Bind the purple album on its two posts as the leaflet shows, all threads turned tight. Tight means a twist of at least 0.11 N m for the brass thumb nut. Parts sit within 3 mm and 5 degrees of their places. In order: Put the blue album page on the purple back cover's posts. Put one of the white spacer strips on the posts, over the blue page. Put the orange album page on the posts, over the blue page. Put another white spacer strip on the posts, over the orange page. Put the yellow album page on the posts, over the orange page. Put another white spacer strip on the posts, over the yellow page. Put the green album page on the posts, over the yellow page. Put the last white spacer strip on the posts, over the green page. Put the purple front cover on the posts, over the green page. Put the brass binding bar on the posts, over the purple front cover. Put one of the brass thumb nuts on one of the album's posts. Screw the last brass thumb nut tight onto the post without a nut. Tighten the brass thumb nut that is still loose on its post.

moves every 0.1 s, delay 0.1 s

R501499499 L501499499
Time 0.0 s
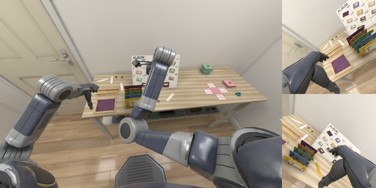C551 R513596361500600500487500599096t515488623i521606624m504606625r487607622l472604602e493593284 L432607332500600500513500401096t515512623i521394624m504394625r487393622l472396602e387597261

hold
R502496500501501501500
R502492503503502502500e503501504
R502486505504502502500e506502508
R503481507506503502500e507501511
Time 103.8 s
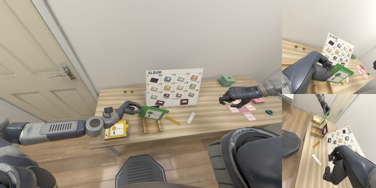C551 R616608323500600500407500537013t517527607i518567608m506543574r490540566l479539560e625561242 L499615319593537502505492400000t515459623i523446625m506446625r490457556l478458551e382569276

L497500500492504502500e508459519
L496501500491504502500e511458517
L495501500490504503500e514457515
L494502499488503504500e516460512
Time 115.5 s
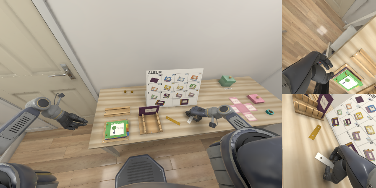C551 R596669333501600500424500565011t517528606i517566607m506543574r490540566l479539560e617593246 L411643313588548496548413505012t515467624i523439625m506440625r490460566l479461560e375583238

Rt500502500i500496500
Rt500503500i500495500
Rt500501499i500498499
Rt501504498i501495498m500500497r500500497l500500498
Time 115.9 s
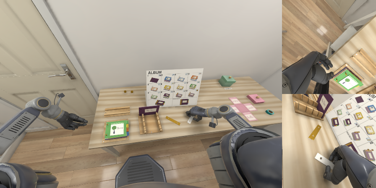C551 R596669333500600500424500565008t517529607i518562608m506543574r490540566l479539560e617593246 L411643313588548496548413505012t515467624i523439625m506440625r490460566l479461560e376583238

R501500499t501507496i501493496
Rm500500497r500500497l501500497
Rt501508496i502491496m500500497r500500497l501501497
Rm500500497r500500497
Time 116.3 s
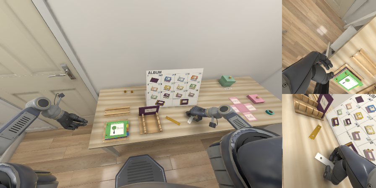C551 R597669333501600500424500565008t518530607i518563608m506543571r490540563l479539557e617593246 L411643313587548496548413505012t515467624i523439625m506440625r490460566l479461560e375583238

Rm500500497r500500497l500500498
R500498499m500500497r500500497l500500498
R500492499
R498484499m500500497r500501497l500501498
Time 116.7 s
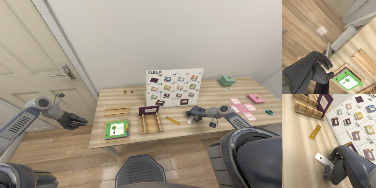C551 R597669333501600500424500565008t518530607i518562608m506544567r490540560l479539554e617593245 L411643313587548496548413505012t515467624i523439625m506440625r490460566l479461560e375583238

R487474497500498500500
R474467495500495501500e507484498
R465467494500494500500m500501498r500501499l500501499e508481501
R460470493500493500500e507483504
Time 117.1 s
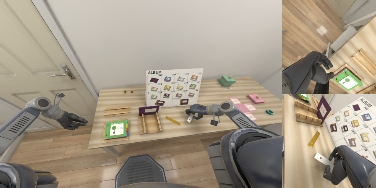C551 R591658332500600500422500562008t518530607i518562608m506544564r490541557l479540552e619587244 L411643313587548496548413505012t515467624i523439625m506440625r490460566l479461560e375583238

R458472492500493501500e505487506
R459472492500493501500m500501500r499501499l500501499e505487509
R459471493500493500500
R458472493500493500500
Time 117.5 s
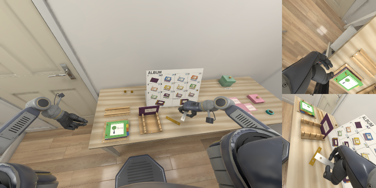C551 R573645329500600500416500554009t518530607i518562608m506545563r490542556l478542551e622580246 L411643313587548496548413505012t515467624i523439625m506440625r490460566l479461560e375583238

R457474492500492501500
R456477492500492501500e502489526
R454482492500493500500e501489532
R452487492500493500500e498494537
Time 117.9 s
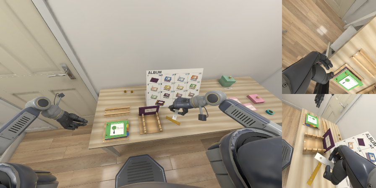C551 R553634326500600500410500543009t518530607i518562608m506545563r490542556l478542551e624575255 L411643313587548496548413505012t515467624i523439625m506440625r490460566l479461560e375583238

R451493492500493501500e493500541
R451497491500493501500e489501544
R451499490500493501500
R450499491500493501500
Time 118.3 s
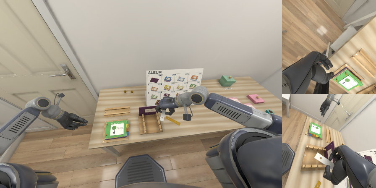C551 R531630322500600500406500533009t518530607i518562608m506545563r490542556l478542551e621573273 L411643313587548496548413505012t515467624i523439625m506440625r490460566l479461560e375583238

R450499491500493500500
R451499491501493500500e468505549
R451500491501493501500e465505545
R451501491500493501500e460507542 L500499499
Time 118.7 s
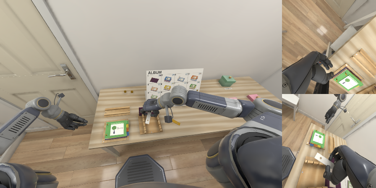C551 R509630318500600500403501522009t518530607i518562608m506545563r490542556l478542551e610576295 L411643312587548496548413505012t515467624i523439625m506440625r490460566l479461560e376583237

R451504491500493501500e456508538
R451508491500493501500
R453512491500492501500
R454515491501492500500
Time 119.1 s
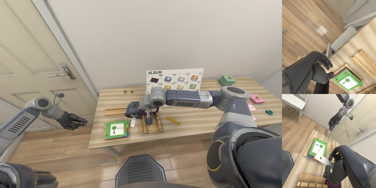C551 R487632314500600499401500512009t518530607i518562608m506545563r490542556l478542551e591580312 L411643312587548496548413505012t515467624i523439625m506440625r490460566l479461560e376582237

R455518491501493500500e453509518
R455519491500493501500
R456520492500493501500
R456520492501493501500
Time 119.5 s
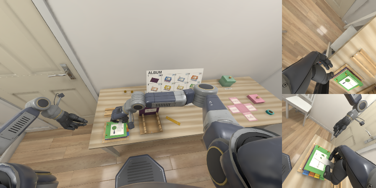C551 R463641310501600499400501498009t518530607i518562608m506545563r490542556l478542551e564586321 L411643312588548496548413505012t515467624i523439625m506440625r490460566l479461560e376582237

R457520492501493501500e454507502
R460520493500494501500e457506499
R472522495500496501500e470509495
R486522497501497501500
